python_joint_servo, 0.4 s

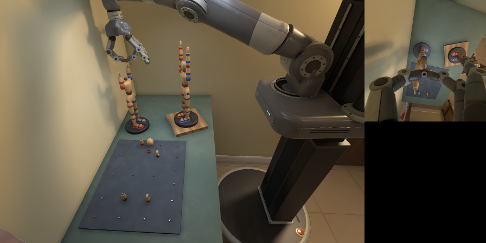R joints 4 61 -52 43 7 113 98, 727 -262 372, -4 4 -100, -99 -14 3, 11, tips 0 -20 158, 30 94 177, 0 14 159, -30 97 176. Torso joints 821. Base. Camera 432 597 692, 4 -77 -63, -100 -2 -4
arm.servo_j([0.075, 1.061, -0.910, 0.754, 0.124, 1.970, 1.710])
arm.gripper.move(0.011)
arm.move_thumb(0.000, -0.020, 0.158)
arm.move_index(0.030, 0.094, 0.177)
arm.move_middle(0.000, 0.014, 0.159)
arm.move_ring(-0.030, 0.097, 0.176)
torso.move(0.821)
base.move(0.000, 0.000, 0.000)

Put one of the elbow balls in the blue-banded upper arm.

arm.servo_j([0.065, 1.063, -0.908, 0.785, 0.150, 1.928, 1.721])
arm.gripper.move(0.000)
arm.move_thumb(0.000, -0.016, 0.155)
arm.move_index(0.030, 0.095, 0.176)
arm.move_middle(0.000, 0.008, 0.156)
